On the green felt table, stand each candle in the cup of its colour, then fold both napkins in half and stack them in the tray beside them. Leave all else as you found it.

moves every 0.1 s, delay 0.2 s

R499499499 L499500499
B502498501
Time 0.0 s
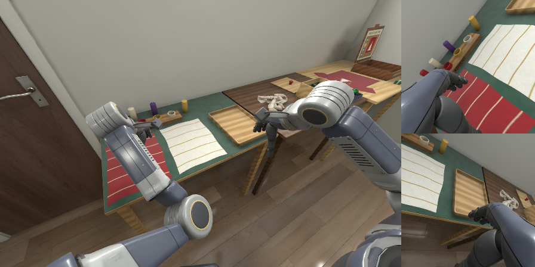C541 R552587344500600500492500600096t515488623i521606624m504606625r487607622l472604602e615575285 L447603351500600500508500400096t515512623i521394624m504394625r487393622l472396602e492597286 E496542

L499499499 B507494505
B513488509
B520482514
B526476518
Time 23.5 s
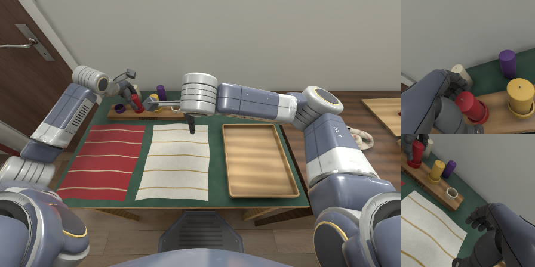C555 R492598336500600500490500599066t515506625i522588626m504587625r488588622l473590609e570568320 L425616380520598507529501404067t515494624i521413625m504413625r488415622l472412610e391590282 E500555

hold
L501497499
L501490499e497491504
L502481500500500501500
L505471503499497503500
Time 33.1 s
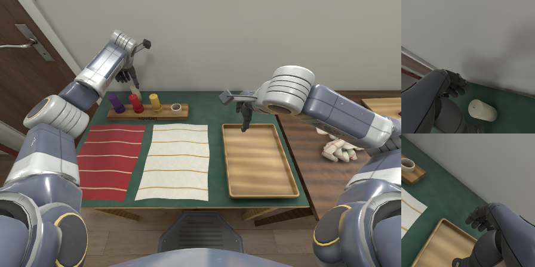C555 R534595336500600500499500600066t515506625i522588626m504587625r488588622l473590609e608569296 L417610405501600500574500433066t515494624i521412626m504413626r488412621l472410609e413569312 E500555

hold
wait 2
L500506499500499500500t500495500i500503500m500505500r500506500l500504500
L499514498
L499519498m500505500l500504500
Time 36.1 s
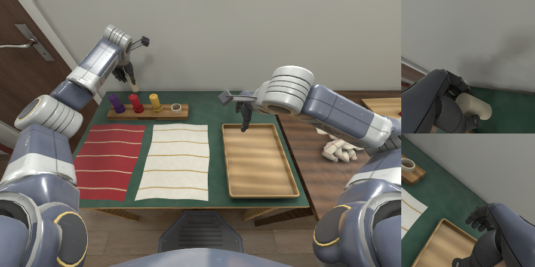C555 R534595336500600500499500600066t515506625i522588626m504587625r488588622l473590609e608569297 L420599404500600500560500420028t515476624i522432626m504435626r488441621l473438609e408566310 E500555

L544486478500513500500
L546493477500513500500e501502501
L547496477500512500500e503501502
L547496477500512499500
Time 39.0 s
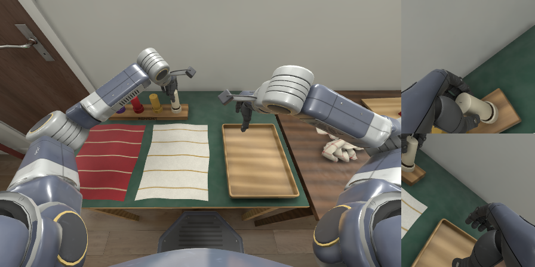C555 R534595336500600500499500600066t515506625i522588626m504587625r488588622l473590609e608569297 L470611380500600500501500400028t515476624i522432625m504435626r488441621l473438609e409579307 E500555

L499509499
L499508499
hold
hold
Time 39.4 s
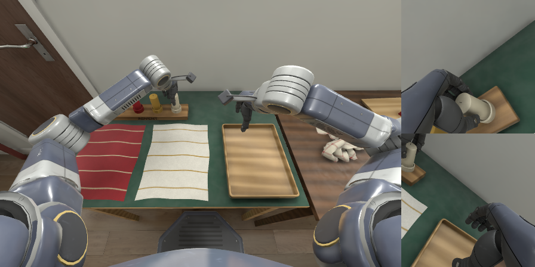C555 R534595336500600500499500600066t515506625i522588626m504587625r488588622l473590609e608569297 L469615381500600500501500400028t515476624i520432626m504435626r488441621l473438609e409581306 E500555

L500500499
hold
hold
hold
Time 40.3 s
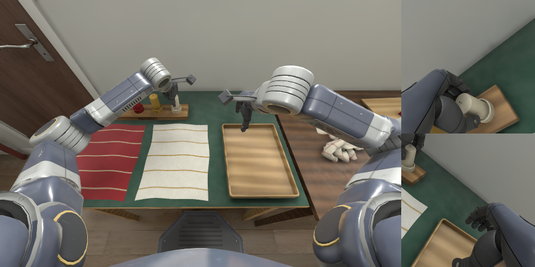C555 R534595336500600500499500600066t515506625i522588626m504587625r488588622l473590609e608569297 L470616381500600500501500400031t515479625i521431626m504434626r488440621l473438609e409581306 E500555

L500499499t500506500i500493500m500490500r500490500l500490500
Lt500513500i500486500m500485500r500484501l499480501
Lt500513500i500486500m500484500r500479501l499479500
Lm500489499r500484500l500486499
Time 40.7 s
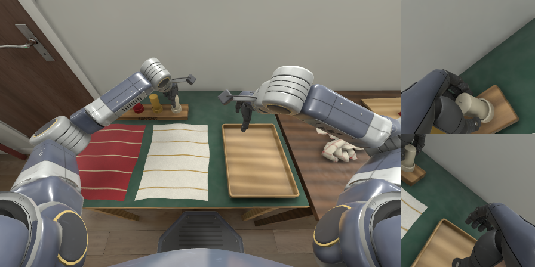C555 R534595336500600500499500600066t515506625i522588626m504587625r488588622l473590609e608569297 L470616380500600500501500400053t515488625i521419626m504421626r488426622l472420611e409581306 E500555

Lr500490499l501494499
Lt500501500
hold
hold
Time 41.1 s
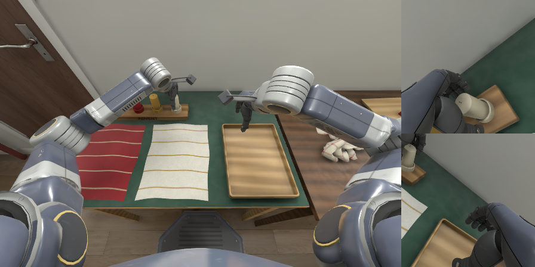C555 R534595336500600500499500600066t515506625i522588626m504587625r488588622l473590609e608569297 L470616380500600500501500400066t515494625i521413626m504413625r488412621l473411609e409581306 E500555

hold
L500494499
L500486499
L499476496
L497465490
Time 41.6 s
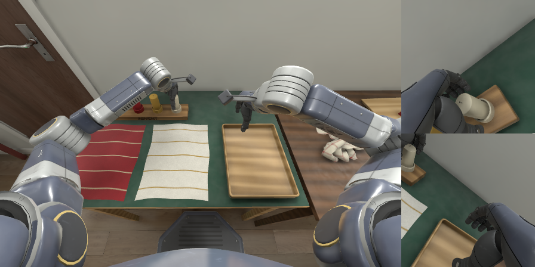C555 R534595336500600500499500600066t515506625i522588626m504587625r488588622l473590609e608569297 L470613381500600500501500400066t515494625i521413626m504413625r488412621l473412609e409580307 E500555

L493464480e490484499
L489472467e483489492
L488481464e481495488
L490488471e487499490
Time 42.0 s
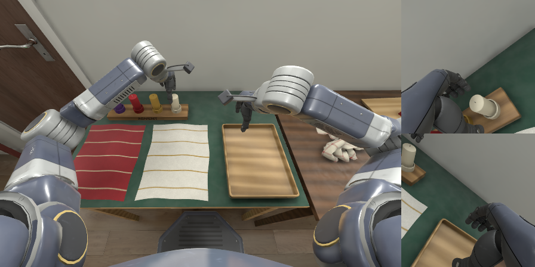C555 R534595336500600500499500600066t515506625i522588626m504587625r488588622l473590609e607569297 L467599372500600501501501400066t515494625i521413626m504413625r488412621l473412609e404575305 E500555

L494493483
L498498493
hold
hold
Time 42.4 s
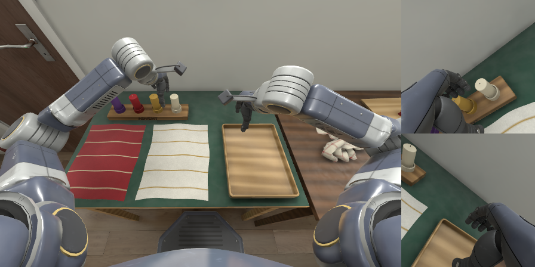C554 R534595336500600500499500600066t515506625i522588626m504587625r488588622l473590609e608569297 L464596364500600501501501400066t515494625i521413626m504413625r488412621l473412609e400575302 E500555

hold
Li500499500
Lt500504500i499494500m500511498r500507499l500499500
Lt500511500i497488500m501534480r500524491l502517501
L500499499t500515499i495486499m502540462r501542469l506543488
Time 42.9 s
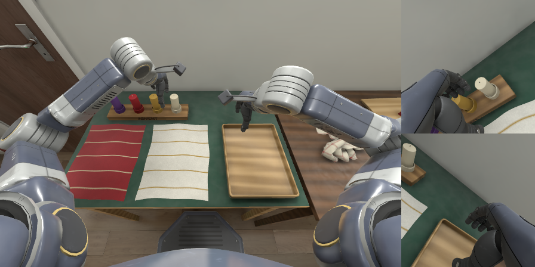C555 R534595336500600500499500600066t515506625i522588626m504587625r488588622l473590609e608569297 L464596364500600500501500400066t515494625i521412626m504413625r488412621l473412609e400575302 E500555

Lt500514498i496488498m502529458r502539455l506548463
Lr501521458l503528452
Lt500503499m501503489r501505476l501507467
Lm501500494l500498485
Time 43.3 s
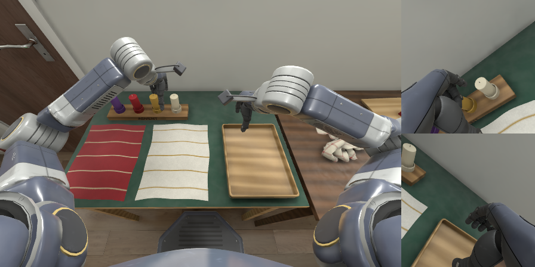C555 R534595336500600500499500600066t515506625i522588626m504587625r488588622l473590609e608569297 L464596364500600500501500400070t515511624i516396624m506456584r489459583l479461585e400575302 E500555

Lr501499497l501500497
Ri499501500m500499500 Lr500500498l500500498
Rt500496500i498505500m500489498r500494499l500498501 Lr500500499l500500498
Rt500489500i496512500m501466480r500471489l502481502
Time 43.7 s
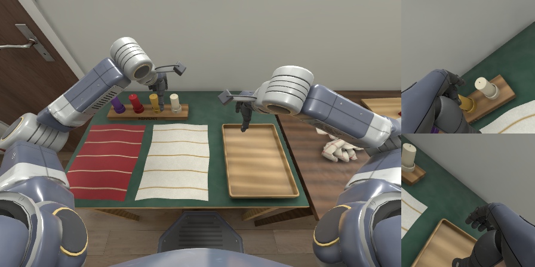C555 R534595336500600500499500600066t515506625i522588626m504587625r488588622l473590609e608569297 L464596364500600500501500400071t515512623i516395624m507457575r490460567l479462562e400575302 E500555

Rt500484499i495514499m501461462r502455466l506457489
Rt500486498i496512497m501472458r502463450l506452464
Rr502483458l504471453
Ri499503499m501497490l501493464
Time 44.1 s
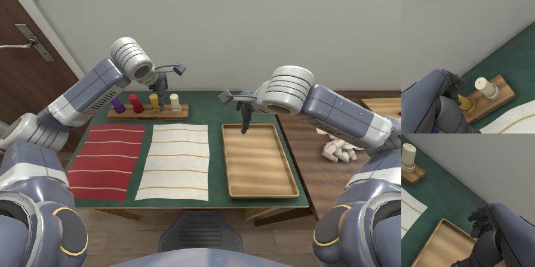C555 R534595336500600500499500600068t515493624i517602625m505549596r489548599l477556605e608569297 L464596364500600500501500400071t515512623i516395624m507456575r490460566l478461560e400575302 E500555

Rm501499494l500501486
Rr500500498l500502495
Rm500500496l500501497
Rl501500498
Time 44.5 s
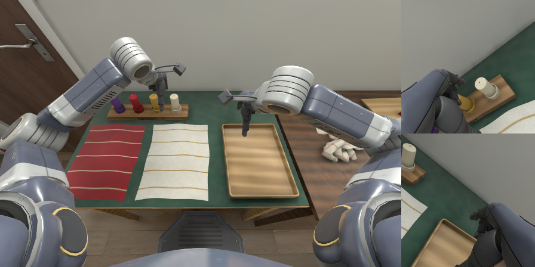C555 R534595336500600500499500600071t515488623i515605624m506543576r490540567l479538562e608569297 L464596364500600500501500400071t515512623i516395624m507456575r490460566l478461560e400575302 E500555

R497502498t500513502i500493502l500500499 L499501496500501500500t500488501i499507501
R492508495500499500500t500517502i500489502 L497506491t500483501i499512501
R484517492499498500500t500515501i500488501 L495513483499502500500t500485501i500512501
R475526489498498500500t500511500i500489500e484508514 L491520474498503500500t500487500i500508499
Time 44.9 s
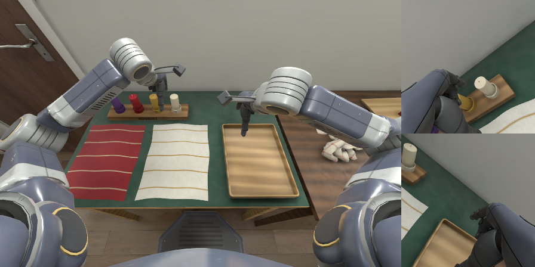C555 R531598335500600500498500600054t515501625i516596626m506543574r490540566l478539560e607569297 L463598361500600500500500400053t515499624i515405626m507456575r490460566l478461560e399576301 E500555

R468532486498498500500t500511499i500490499 L489525468498503500500t500486500i500509499
R466534485499497500500t500513500i500489500 L488527465499503500500t500487500i500511500e482521469
R467534485499497500500t500506500i500489500 L488527464499503500500t500495500i500512500
R469533485499498500500t500503500i500495500 L489527464499503500500t500498500i500505500
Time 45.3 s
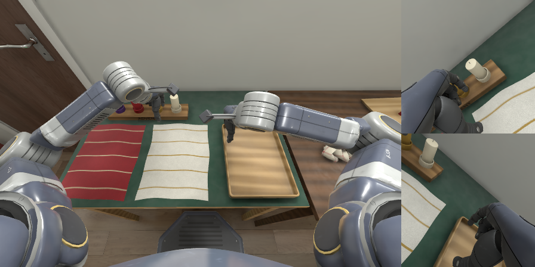C555 R518612329500600497494503600033t515515624i516582625m506543574r490540566l478539560e598574304 L459609347500600498495498400032t515484624i515418625m507456575r490460566l478461560e393584290 E500555

R471532486499498500500t500502500i500495500 L490527465498503500500t500499500i500505500
R473532488498497500500i500496500e476514509 L490527467498503500500t500498500i500504500e489517461
R478529490498497500500t500503500e482511506 L490527469498503500500t500499500i500503500e490513459
R486523493498497500500t500505499i500494499r500500499e490508502 L490526471498504500500t501490499i501510499m500500498r500500498l500499498
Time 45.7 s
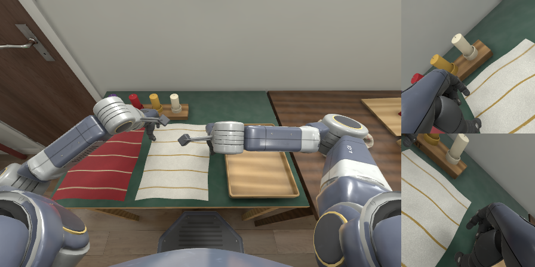C554 R507625324501600495491505599028t515517624i516576626m506543574r490540566l478539560e586582310 L455620334500600496491496400027t515483624i515424625m507456575r490460566l478461560e388593273 E500555

R493515496498497500500t500501500i500499500r501500500e496506499 L493523476498504500500t500497500i500503500m500500499r500500499l500499500
R497506498r501500500 L497518485498504500500t500501500i500499500r500500501
Rr500500501 L499512492499503501500t499504500r500500501
Ri499501500r499500500 L499505497
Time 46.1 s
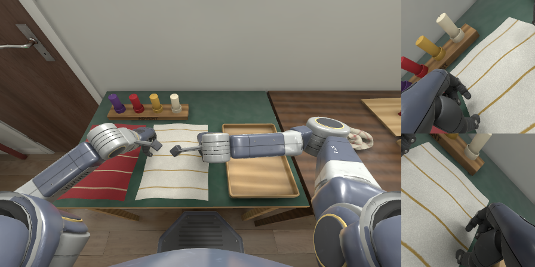C554 R502632322502600493487508599024t515519624i516574625m506543574r491540566l478539560e583585310 L452630324500600494485494401021t515478624i515428625m507457574r490460565l478461559e385597258 E500555

hold
hold
hold
R501502500501500501500 L501503499
R502505501 L501506500
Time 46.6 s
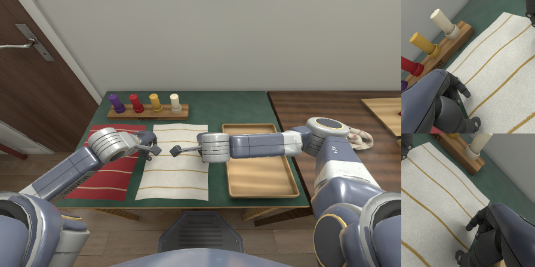C554 R502632322501600493487508599025t515519624i515574625m506543574r490540566l478539560e583585310 L451632324499600493484493401025t515481624i515426625m507457574r490460566l478460560e385597256 E500555

R501506500 L501506500
R501505499 L500504499
R500503495 L500502495
R500502491 L500502490499500500500
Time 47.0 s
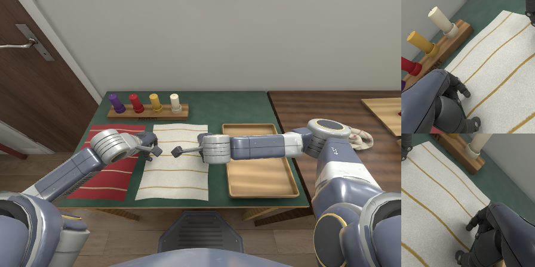C554 R502634323500600494487506599025t515519624i515574625m506543574r490540566l478539560e584586309 L451634324499600494484494401025t515481624i515426625m507457574r490460566l478460560e386598255 E500555

R500502487 L500502487
R500502485i501496500 L500502486
R500502485i501493500 L500503486i500507500
R501502487i502492500 L500502487i501509500
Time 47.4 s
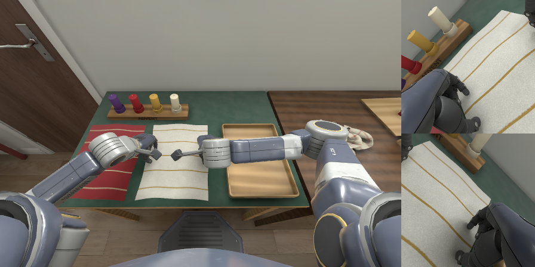C554 R502634320500600494488506599028t515519624i514580626m506543574r490540566l478539560e583587309 L451634321499600494485494401028t515481624i514420625m507457574r490460566l478460560e385598251 E500555

R500502491i502492499 L500502491i501511499
Ri501492499 Li501511499
Ri501492499 Li501510499
R501502497
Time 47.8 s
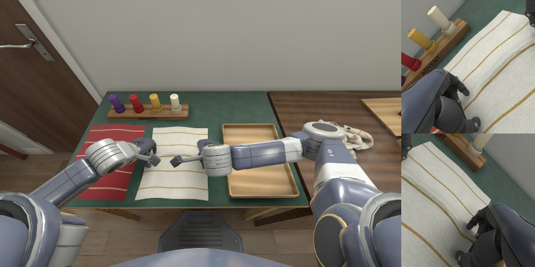C554 R502634316500600495488505599026t515519624i515576625m506543574r490540566l478539560e582588309 L451634317499600494485494401026t515481624i514423625m507457574r490460566l478460560e385598249 E500555

R501502497i501493500e500496502 L500502497
Rt500501500i500494500e499496502 Li501505500
R501501499502500500500t500505500 L500501499502500500500t500496500i500501500
R501499501505500500500i500494500 L500499501505500499500
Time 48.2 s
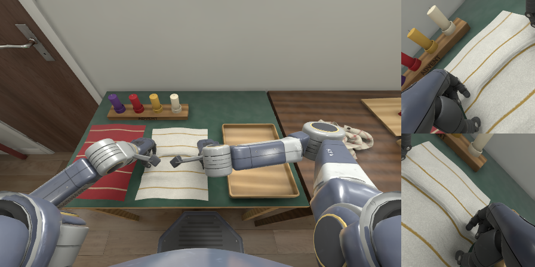C554 R502634317500600495488505599025t515519624i516575626m506543574r490540566l478539560e582587310 L451634317499600494485494401025t515481624i515426625m507457574r490460566l478460560e385598249 E500555

R501500502505500500500t500505500i500494500 L500500502505500499500t500496500i500499500
R500502502t500505500i500495500 L501502503t500496500
R500503502i500494500 L501503502
R501503501t500505500i500494500 Lt500497500
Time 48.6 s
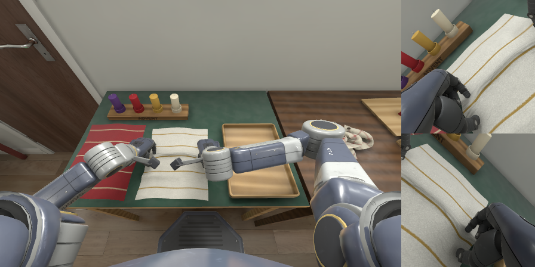C554 R502634318500600501487499599017t515523625i516568626m506543574r490540566l478539560e582587310 L451634319501600500485500401020t515477624i515427625m507457574r490460566l478460560e385599246 E500555

Rt500502500i500494500 L500502500t500496500
Ri500493500
Ri500493499 Lt500496500
Ri501492499 Lt500495500
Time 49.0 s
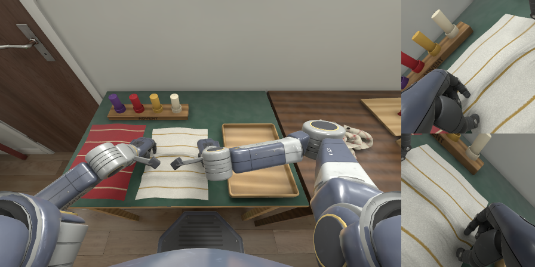C554 R502634318500600500487500599014t515523625i516562626m506543574r490540566l478539560e582587310 L451634319501600500485500401019t515476624i515427625m507457574r490460566l478460560e385599246 E500555

Ri501492499 Lt501495499i501504500
Lt501487497i501512498m500500498r500500498l501500498
Ri501495500 Lt502479494i503520495m500500497r500500497
Ri501496499 Lt501481494i502520494m500500497r500500497l501500497
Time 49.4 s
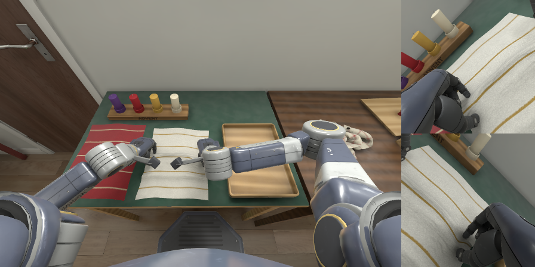C554 R502634318500600500487500599011t515523625i516554626m506543574r490540566l478539560e582587310 L451634319501600500485500401018t515474625i515427625m507457574r490460566l478460560e385599247 E500555

Ri501495499 Lt501488496i502515496m500500497r500500497
R501503499t500503499i500496499 L501500499m500500497r500500497l501500498
Lt500493498i501508498m500500497r500500497l501500498
Rt500510499i500497499 Lt500491497i501509497m500500497r500500497l500500498
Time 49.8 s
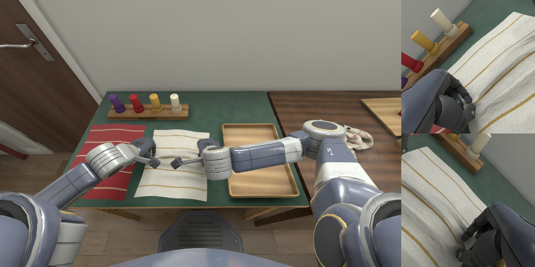C554 R502634318500600500488500599009t515523625i517550625m506543574r490540566l478539560e582587310 L451635319501600500485500401000t517458621i517443622m507457569r490460562l479460556e386599246 E500555

Rt501518496i502490496m500500498r500500497l501500498 Lm500500497l500500498
Rt502526493i503483492m500500497 Lt500490497i502510497m500500497r500499497l500500498
Rt502526493i503483492m500500497r500500497l501501497 Lm500500497l500499498
R501501501m500500497r500500497 Lm500499498l500499498
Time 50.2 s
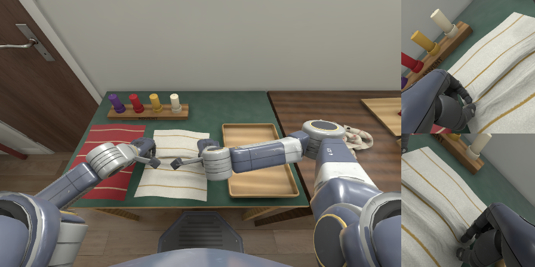C554 R502634318500600500487500599001t515528624i518545623m506543572r490540564l479539558e582587310 L451635319501600500485500401000t517458621i516443623m507456565r490460559l479460554e386599246 E500555

Rm500500497l501500498 Lt500489496i501512496r500499499
Rt503522493i503483491m500500497r500500497l500500498 Lm500499499l500499499
Rt503523493m500500497l500500498 Lt500488496r499499499
Rm500500497r500501497l500500498 Lr499499499l500499499
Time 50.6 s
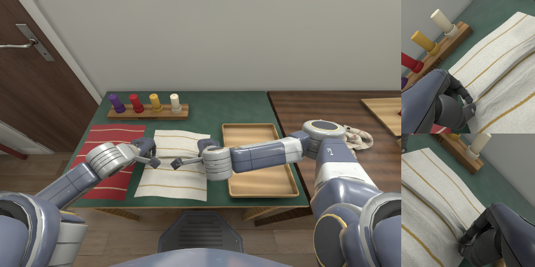C554 R502634318500600500487500599000t514531624i518544623m506543569r490540561l479540555e582587310 L451635319501600500484500401000t517458622i516443623m507455563r490459557l478459552e385599246 E500555

Rm500500497r500501497l500501498 Li502513495
Rm500500497l500501498 Lt500487495r500499499
R500496500m500501498r500501498l500501498 L500495499
R501487499m500501498 L500487499
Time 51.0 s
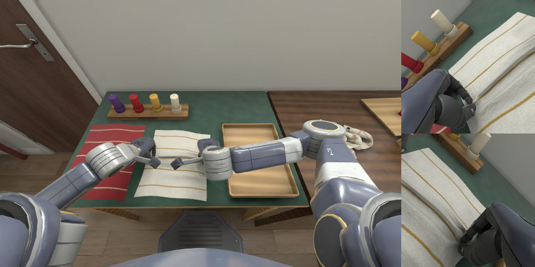C554 R502634318500600500487500599000t514531624i518544623m506543565r490541558l478541553e582587310 L451635319501600500484500401000t517457622i516443624m507455563r490458556l478458551e385599246 E500555

R501475498m500501499r500501499l500501499 L501475500r500499500
R501464499t504521493r500501499e496486508 L501464499e494489522
R500456499e493481511 L501456499e493484529
R500452499r500501499e492468515 L501451499e493480535
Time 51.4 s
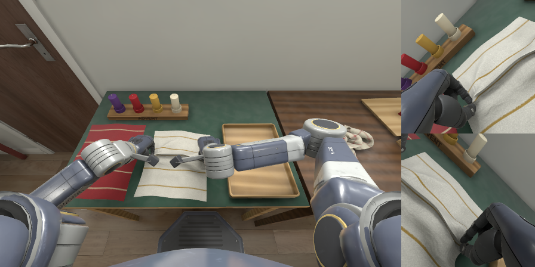C554 R503624318500600500488500599000t513534624i518544623m506545563r490542556l478542551e581583312 L451624319501600500485500401000t517457622i516443624m507455563r490457556l478458551e384596251 E500555

R500450499e494450516 L501449500e494475539
R500448499e497438512 L501448500e495469539
R500449498e501434505 L501449499e495465534
R500452498e504435497 L501451499e493453525
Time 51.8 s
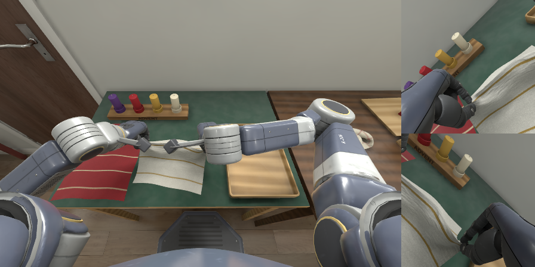C555 R503602318500600501487499599000t512534624i518544623m506545563r490543556l478542551e578563318 L452602319500600500485500401000t517457622i516443624m507455563r490457556l478458551e381585267 E500555

R500461498e506447492 L501459499e493455515
R501473498e506463491 L502471499e497470510
R501485499e505480494 L501485499
Re502494498 L501495499
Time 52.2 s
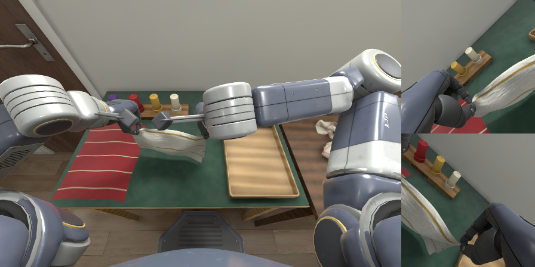C554 R502586317500600501487499599000t512534624i518544623m506545563r490543556l478542551e580539316 L452586319500600500484500401000t517457622i516443624m507455563r490457556l478458551e379568276 E500555

hold
hold
hold
hold
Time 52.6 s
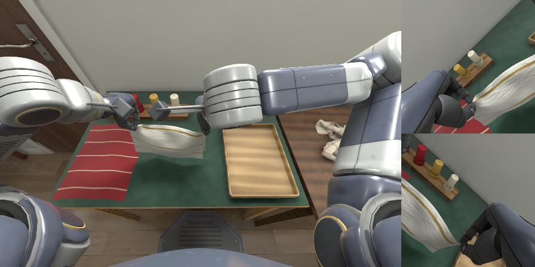C555 R502583317500600500487500599000t512534624i518544623m506545563r490543556l478542551e580538315 L452583319501600500485500401000t517457622i516443624m507455563r490457556l478458551e379567276 E500555

hold
hold
L501500500
hold
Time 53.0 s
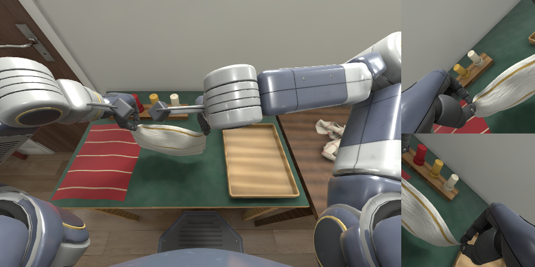C554 R502583317500600500487500599000t512534624i518544623m506545563r490543556l478542551e580538315 L452583319500600500485500401000t517457622i516443624m507455563r490457556l478458551e379567276 E500555

hold
hold
hold
hold
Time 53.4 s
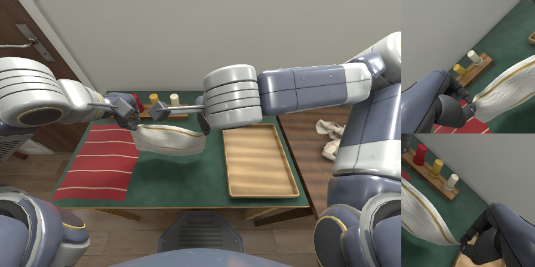C554 R502583317500600500487500599000t512534624i518544623m506545563r490543556l478542551e580538315 L452584319500600500485500401000t517457622i516443624m507455563r490457556l478458551e379567276 E500555

hold
hold
B499501496
B498501485
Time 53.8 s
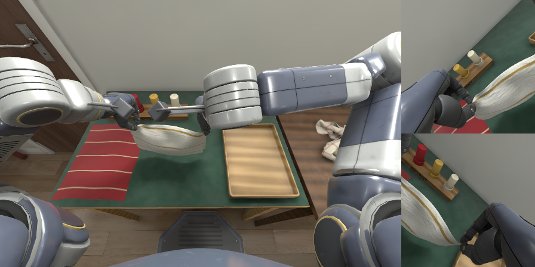C554 R502583317500600500487500599000t512534624i518544623m506545563r490543556l478542551e580538315 L452584319501600500485500401000t517457622i516443624m507455563r490457556l478458551e379567276 E500555

B497502472
B495504459
B494506448
B493506439
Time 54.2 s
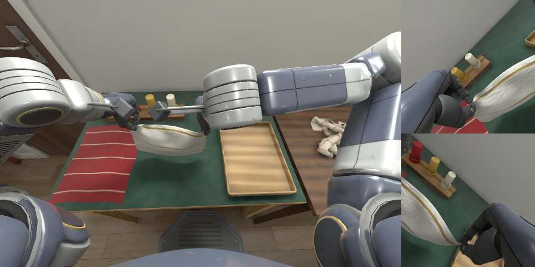C555 R502583317500600500487500599000t512534624i518544623m506545563r490543556l478542551e581538313 L452584319501600500485500401000t517457622i516443624m507455563r490457556l478458551e380567278 E500555

B493506433
B492507429
B492508426
B491507427
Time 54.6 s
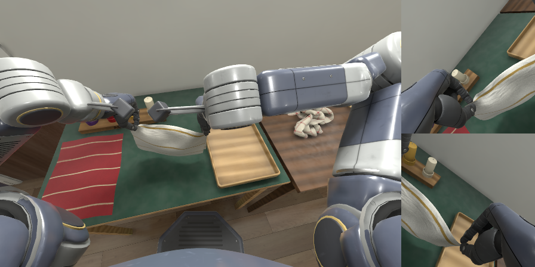C554 R502583317500600500487500599000t512534624i518544623m506545563r490543556l478542551e582538312 L452584319501600500485500401000t517457622i516443624m507455563r490457556l478458551e380567279 E500555

B492507430
B493506436
B494505443
B494504453
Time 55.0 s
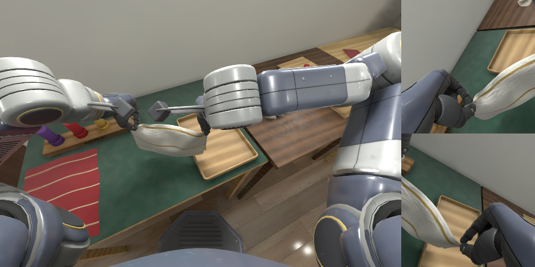C554 R502583318500600500487500599000t512534624i518544623m506545563r490543556l478542551e582538313 L452584319500600500485500401000t517457622i516443624m507455563r490457556l478458551e380567279 E500555

B496504465
B497502477
R500499499
hold
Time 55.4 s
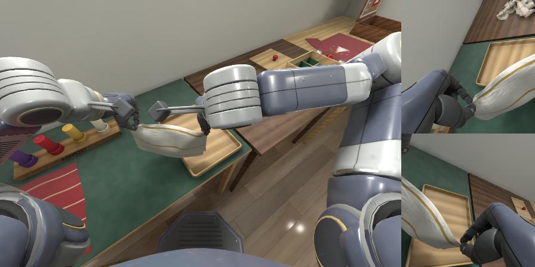C554 R502583318500600500487500599000t512534624i518544623m506545563r490543556l478542551e580538315 L452584319500600500485500401000t517457622i516443624m507455563r490457556l478458551e379567276 E500555

hold
hold
hold
hold
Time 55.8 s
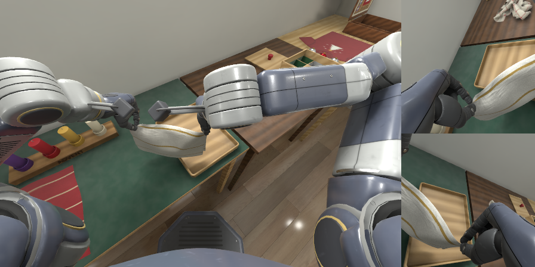C555 R502583317500600500487500599000t512534624i518544623m506545563r490543556l478542551e580538315 L452584319500600500485500401000t517457622i516443624m507455563r490457556l478458551e379567276 E500555

hold
hold
hold
hold
